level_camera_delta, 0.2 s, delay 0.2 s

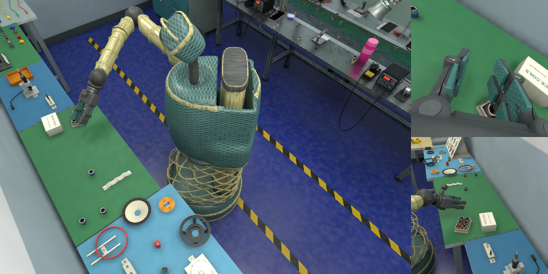R -639 1093 901, -40 53 -75, -88 -2 47, 41. Camera 1987, 1 81 59, 100 -1 0

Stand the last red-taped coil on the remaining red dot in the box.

R541499406500502500500
